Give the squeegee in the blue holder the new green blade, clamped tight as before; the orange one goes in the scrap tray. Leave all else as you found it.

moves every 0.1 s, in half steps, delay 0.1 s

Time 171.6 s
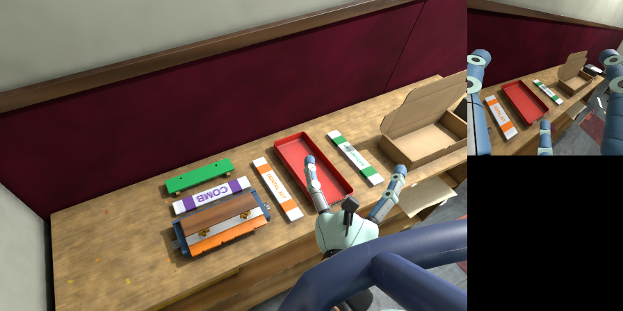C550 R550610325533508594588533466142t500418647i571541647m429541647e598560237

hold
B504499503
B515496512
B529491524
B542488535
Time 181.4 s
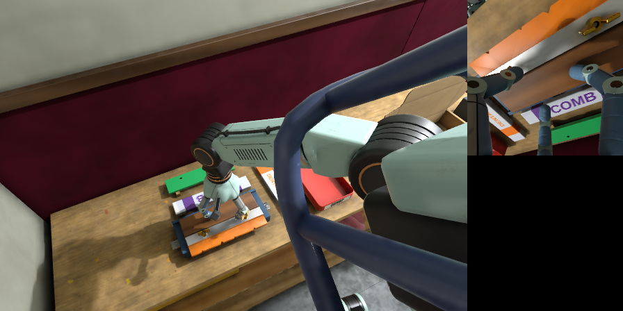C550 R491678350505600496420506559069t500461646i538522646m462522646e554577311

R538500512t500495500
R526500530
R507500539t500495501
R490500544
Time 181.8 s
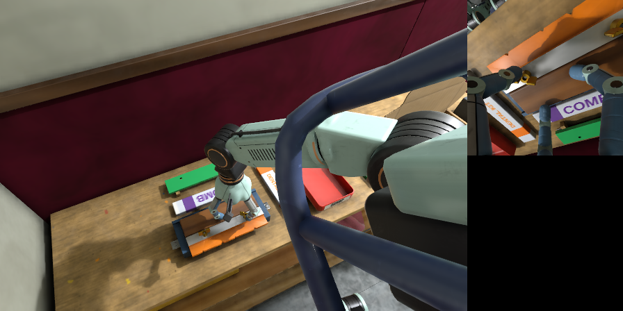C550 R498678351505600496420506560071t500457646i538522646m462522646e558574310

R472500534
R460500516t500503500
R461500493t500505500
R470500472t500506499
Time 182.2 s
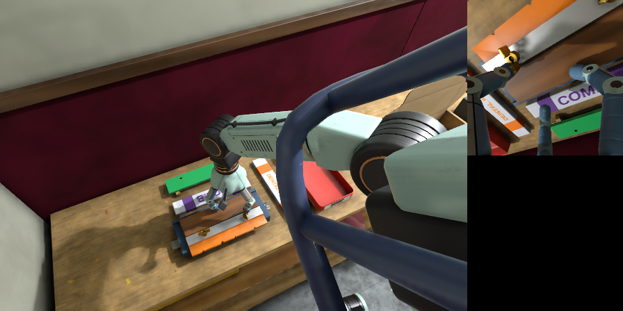C550 R494678358505600496420507560075t500451647i538522646m462522646e554579314

R488500460t500505499
R508500457t500503499
R527500468
R537500484t500498501
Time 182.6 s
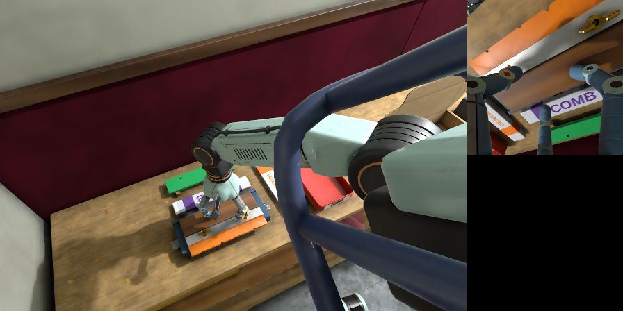C550 R492678350505600496420506559069t500460646i538522646m462522646e555576310

R538500509t500496501
R530500528t500495501
R510500538t500495501
R490500544
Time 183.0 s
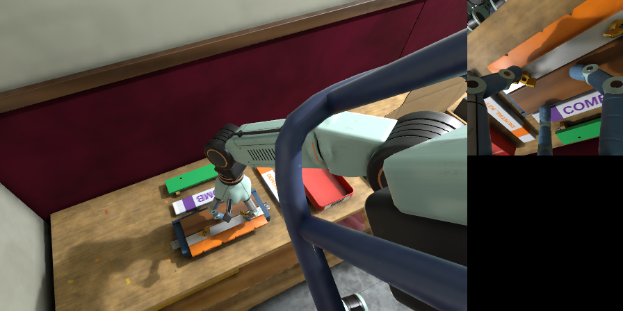C550 R499678352505600496420506560072t500456647i538522646m462522646e558575311

R472500534
R460500519
R460500495t500505499
R468500476t500507499
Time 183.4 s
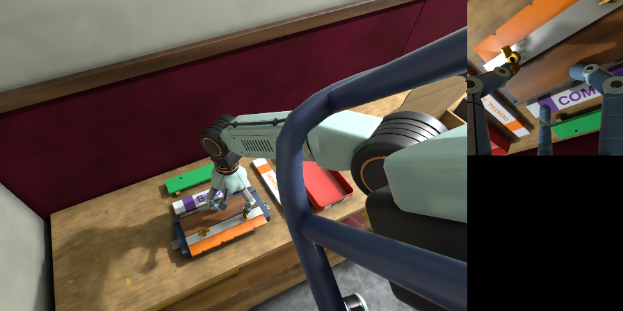C550 R493678358505600496420507560075t500451647i538522646m462522646e553579314

R485500461t500506499
R506500456
R525500466
R537500482
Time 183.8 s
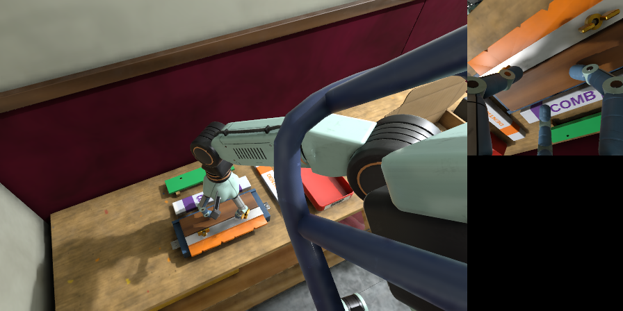C550 R491678351505600496420506559069t500460646i538522646m462522646e554577311

R538500504t500496500
R531500526t500495501
R512500540t500495501
R494500544
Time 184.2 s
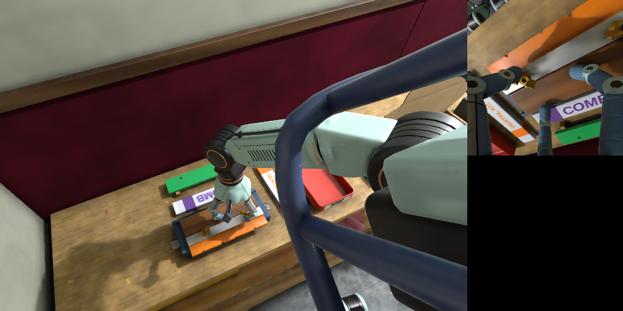C550 R498678352505600496420506560072t500456646i538522646m462522646e558575311

R474500535
R462500520
R460500499t500505499
R464500478t500506499
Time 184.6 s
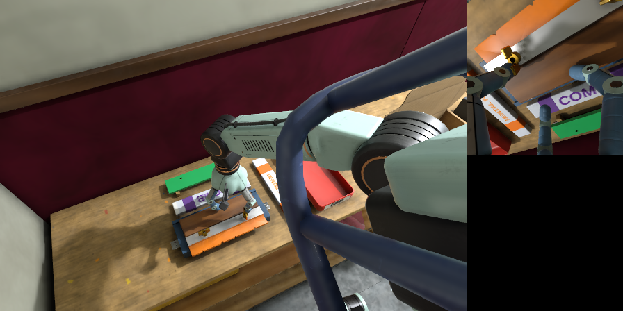C550 R494678358505600496420507560075t500451647i538522646m462522646e554578314

R483500462t500506499
R504500455t500503500
R525498464
R535500480t500498501
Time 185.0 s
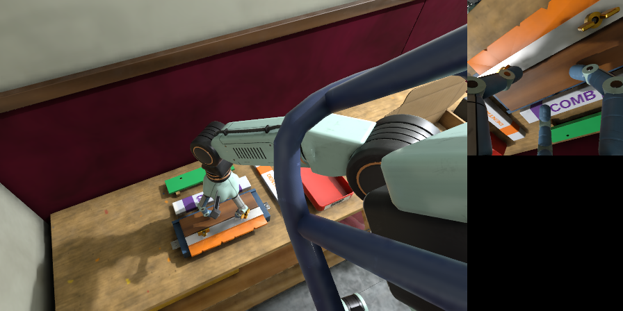C550 R491678351505600496420506559069t500460646i538522646m462522646e554577311

R537500503t500496501
R530500523t500495501
R512500535t500495501
R497500539
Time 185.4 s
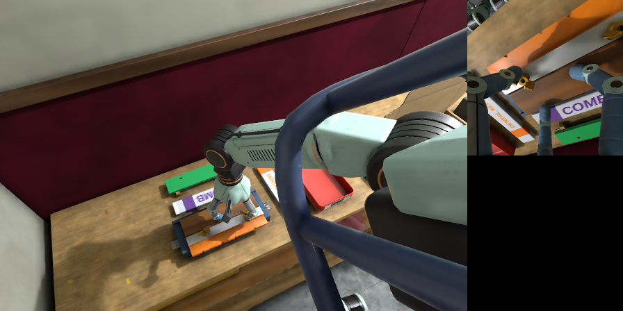C550 R498678351505600496420506560071t500457647i538522646m462522646e558574310

R492500529
hold
Rt500501499
hold
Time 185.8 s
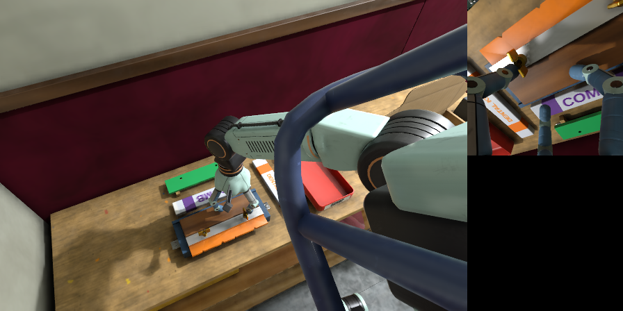C550 R497678356505600496420506560073t500454647i538522646m462522646e557576312

R501500498500498500500t500505495i495497493m505497493
R506500492501494503500t500510492i490494486m510494486
R511500481501488503500t500512488i491495488m509495488
R514500476502486504500t500510494i496498499m504498499
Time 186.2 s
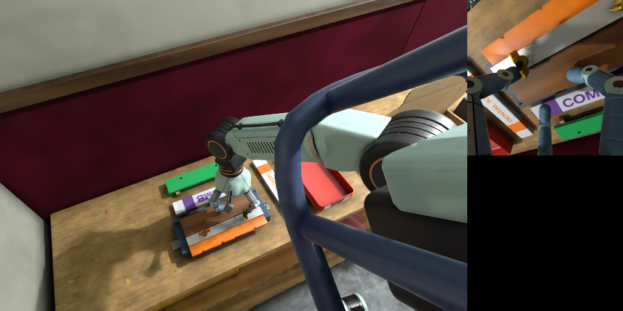C550 R498678356504600496419506558060t500460642i532518640m468518640e558576312

R516502477502486504500t500512494i486492496m513492496
R515500479502486504500t500498500i499500498m501500498
R515500479502486504500t500495499
R516500477502486504500t500495498
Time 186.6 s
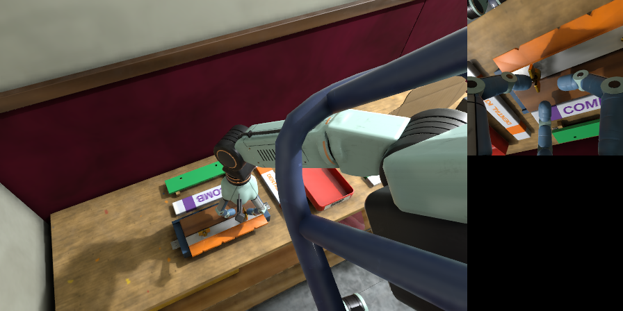C550 R501678351502600498413502549035t500473635i521512633m478512633e562572308

R515502479501488503500t500500498
R509506487
R502508497500498500500
R499510502
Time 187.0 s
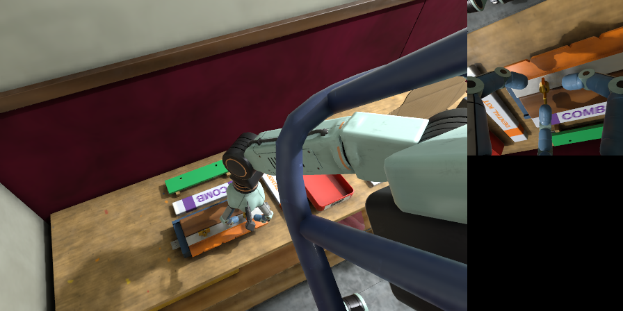C550 R504679346500600499409500542047t500468633i527516633m473516633e565570305

R500510500
R500506500
hold
hold
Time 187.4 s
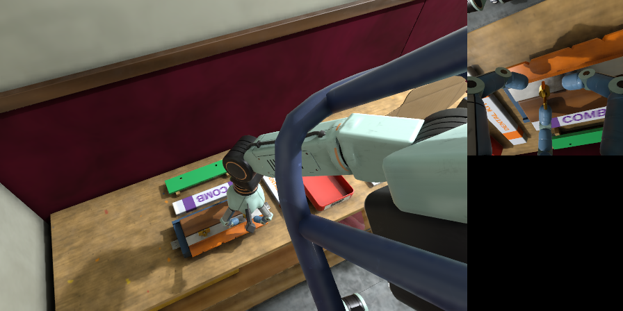C550 R504681346500600499409500542047t500468633i527516633m473516633e564570306

R500500500500546500500
R500500500500584500500
R500500500500560500500
R500500500500522500500
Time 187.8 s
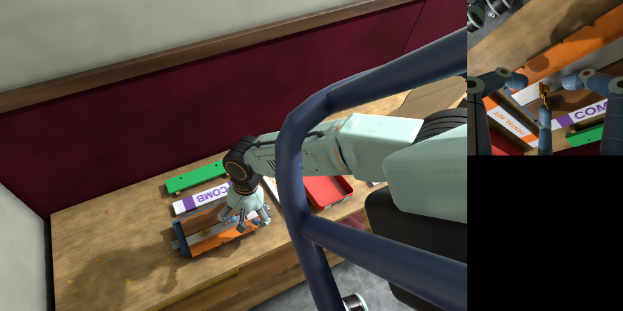C550 R504681346500600500426500568047t500468633i527516633m473516633e564570306

hold
hold
R502504501500502500500t500505500i495497500m505497500
R504508501500506500500t500511500i490494500m510493500
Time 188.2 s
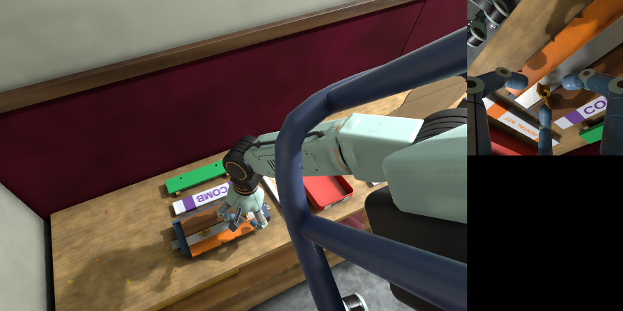C550 R504681346500600500433500575047t500468633i527516633m473516633e564570306

Ri490494500m510494500
Rt500505500i495497500m505497500
Rt500503499i497498499m503498499
Rt500498499m501499499
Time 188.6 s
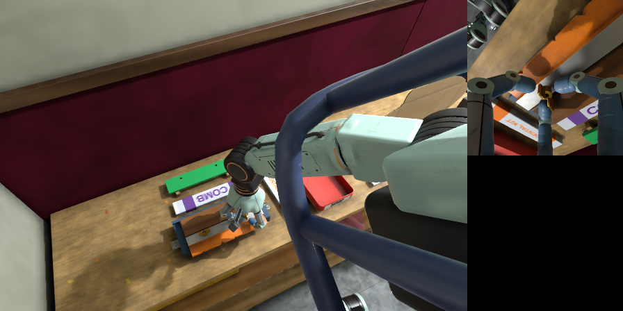C550 R504682347500600500435500576026t500479633i518511633m482510633e564570306

Rt500500499i496497498m504497498
Rt500504500i496497500m504498500
hold
Rt500504501i497498501m504498501
Rt500504500i496498500m504498500
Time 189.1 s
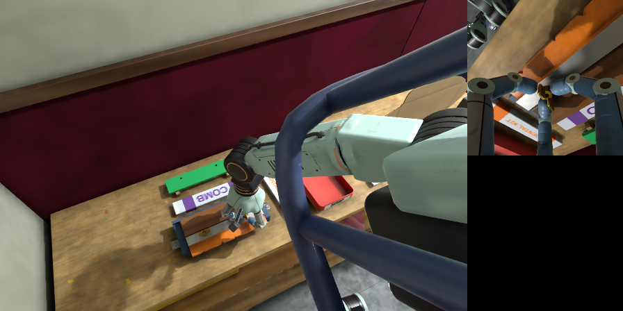C550 R504682347500600500435500576017t500482632i514508632m486508632e564570306

Rt500504500i499500500m502499500
Rt500501499i498499498m502499498
Rt500502497i495497496m505498496
Rt500503497i492496495m507497495
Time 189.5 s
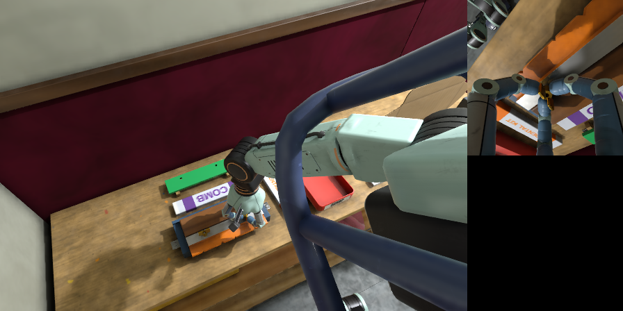C550 R504682347500600500435500576013t500485633i513507633m487507633e564570306

hold
Rt500503499m507497496
hold
hold
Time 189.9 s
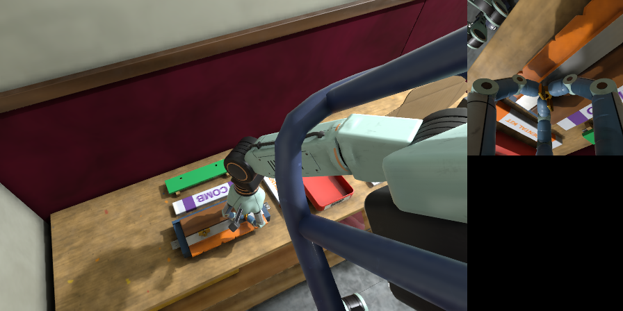C550 R504682347500600500435500576011t500486631i512506632m488505632e564570306

Ri493496496
hold
Rm507499497
R501500498
Rm508499496
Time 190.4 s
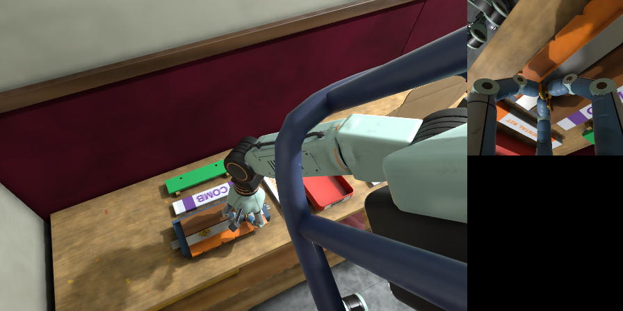C550 R504682347500600500435500576010t500487631i512506632m488505632e564570306

Ri492497495
hold
R499498497
R499488497500502500500
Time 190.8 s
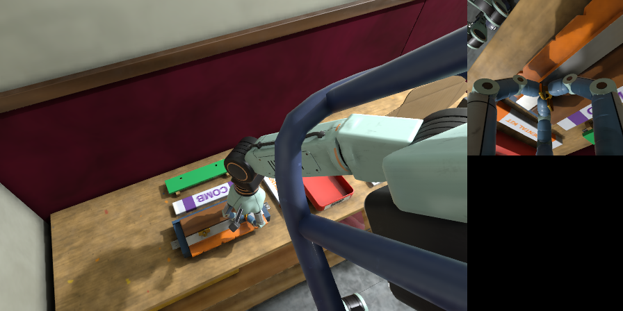C550 R504682347500600500435500576010t500487631i512506632m488505632e564570306

R498474499500504500500
R491464499501510498500
R476464496500516500500t500501500i493498496m506500497
R445478489500522500500t500499500i494498497
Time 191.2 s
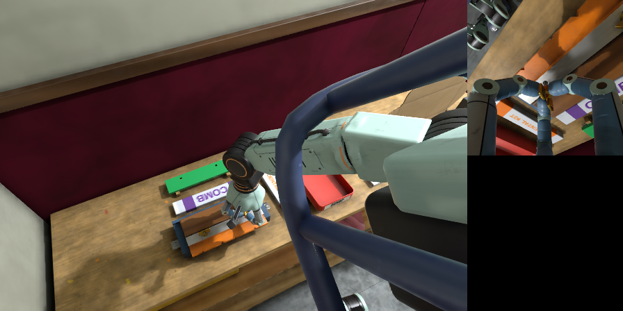C550 R503676346500600500440500580010t500487631i512506632m489505632e565569304

R413492482500528500500
R397500478500530500500t500501499i493498496
R393502475500532500500i492497495
R392500474500532500500t500503499m507500497
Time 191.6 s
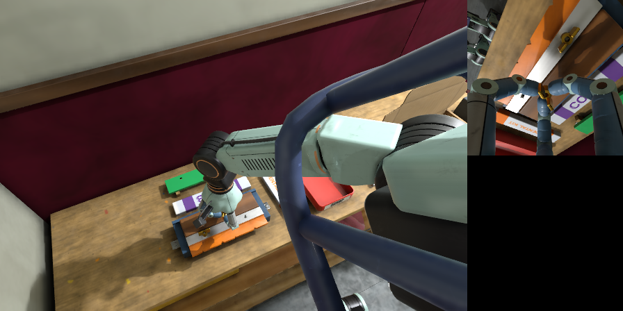C550 R484674342501600500458500591011t500486631i512506632m489505632e552576306

R392500477501532503500i491497494m507500496
R390502476501532503500
R393502475499532502500
R397506478499534502500
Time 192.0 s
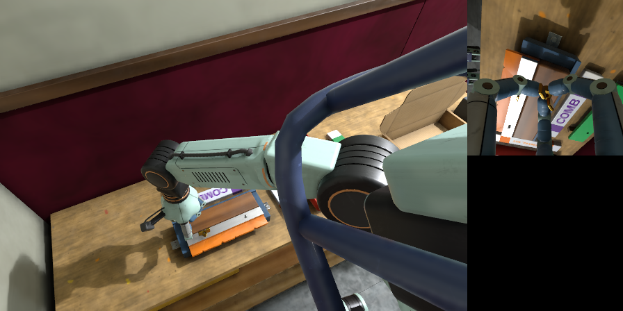C550 R463674337501600500478500598010t500487631i512506632m489505632e540584307

R401516478502534501500
R425546482502534501500
R454574490501534503500
R479578495501528503500t500501499
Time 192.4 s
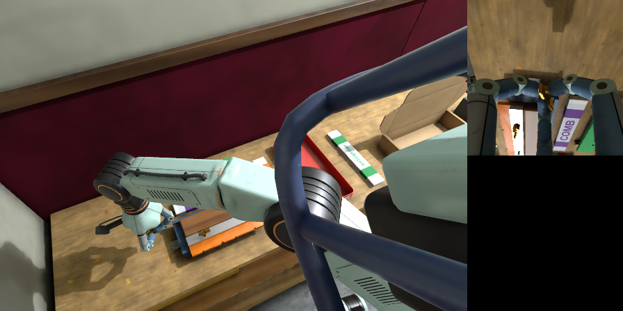C550 R443679333501600500504500600010t500487631i512506632m489505632e523600306

R496566499501520503500m508500496
R502540501502512501500
Ri494496496m505500498
Rt500501499i495496496m502501499
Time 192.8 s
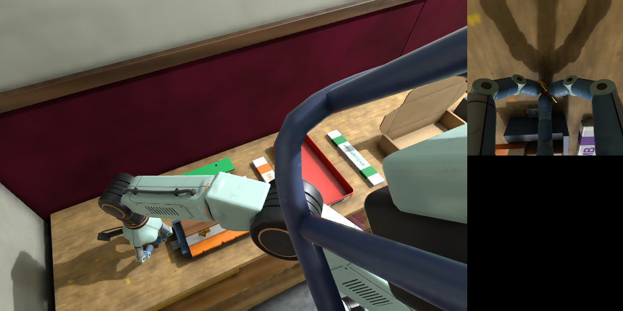C550 R440693332500600500521500598009t500485632i510508631m492505631e520606307

Rt500502499i497494497m500501501
hold
Rt500503498
hold
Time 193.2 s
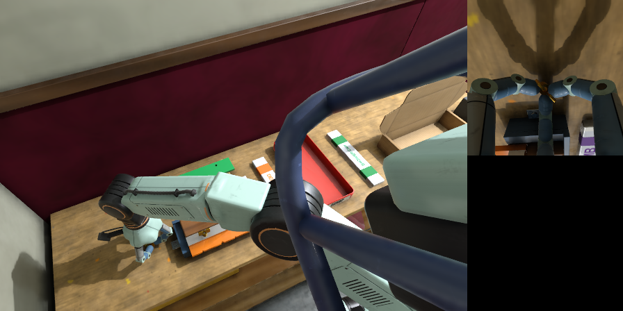C550 R440693332500600500521500598010t500485632i511507632m491506632e520606307

hold
hold
R498500503505500513500i496496497m502500498
R497502505512500525500
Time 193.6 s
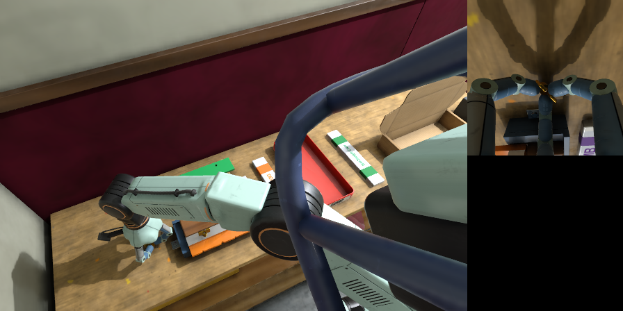C550 R440693332500600500521500598010t500485632i511506632m490506632e520606307

R499502504515500527500
R498502503515500527500t500504498i495495496m503499498
R497506501511500520500m504498497
R498510499i494494496
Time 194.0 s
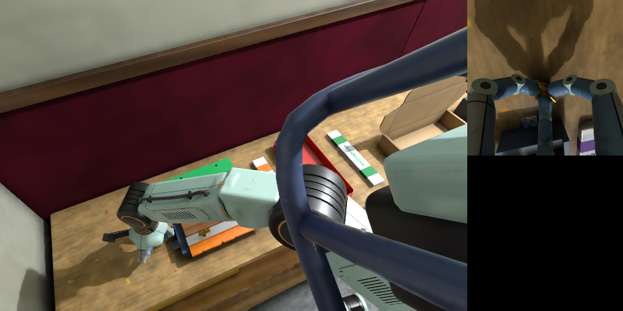C550 R439693334481598511521494597010t500485632i511506632m490506632e527595305

R500510500501498503500t500503498i496495497m502499499
hold
hold
Rt500504498m502499498
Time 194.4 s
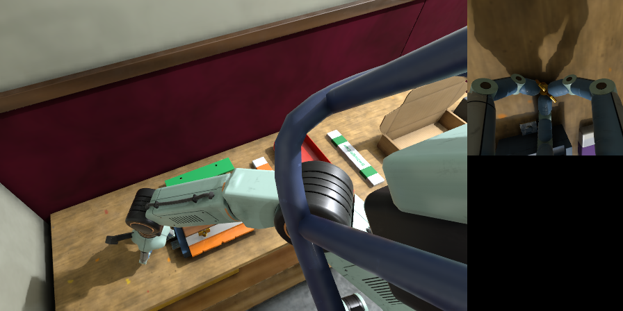C550 R439695334477596512521493598010t500485632i511506632m490505632e528594305

Rt500503498i496496497
Rt500501499i499499499m501500499
R500500500t500499500i501501500m499501500
Rt500497500i503502500m497502500
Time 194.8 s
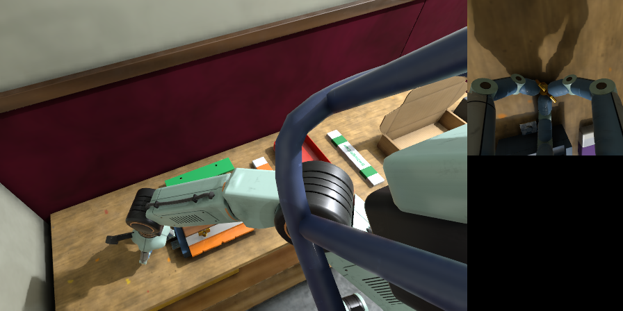C550 R439695334477596512521493598010t500484632i511506632m490505632e528594305

Rt500494500i505503500m495503500
Rt500485501i513507500m486508500
Rt500489501i511506501m485509501
Ri507504501m484510501
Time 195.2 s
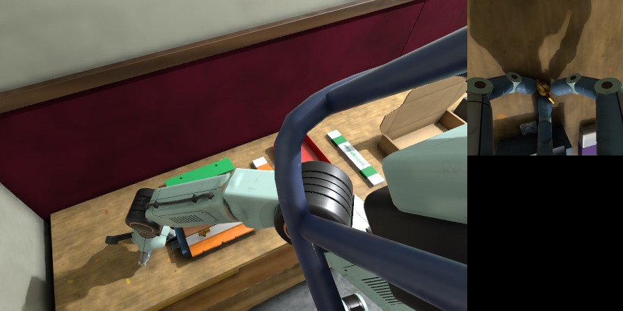C550 R438695333477596512521493598022t500477632i517510632m487507631e528594305

Rt500500499m485509502
R509498504499502497500t500501500m485509502
R509496504496500492500m485509502
R508496506492500490500m486508501
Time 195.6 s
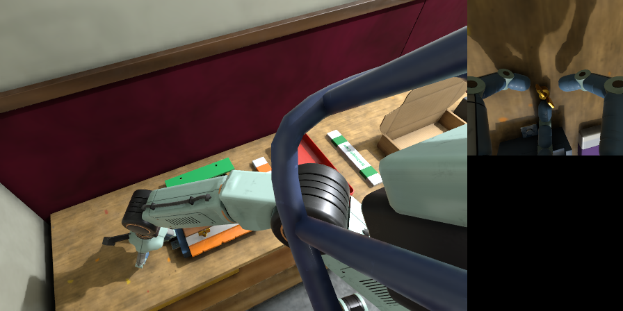C550 R438694333479597512521492597039t500472632i524513632m476514632e526596305

R505496506492500487500m490506501
R507490505490500483500m493505501
R505480503488500482500m496503501
R502462501490500483500m499501501
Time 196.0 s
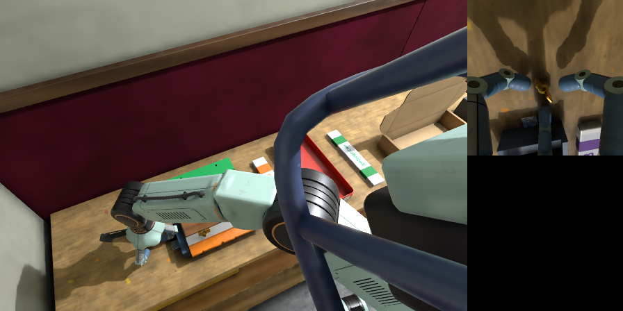C550 R439693334489599507521495598045t500472633i524513632m469518632e524600306

R500446500490498486500m504498501
R503430499492498490500m508496500
R511422505495496497500m507495499
R542436509496496499500m505497499
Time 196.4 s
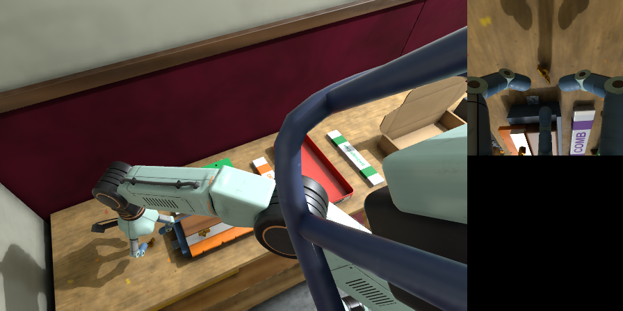C550 R439681334499600500520500598044t500472633i524513632m470517633e521603306

R574458516496496499500
R595478521496494499500
R603494522496494499500
R603502522496496499500
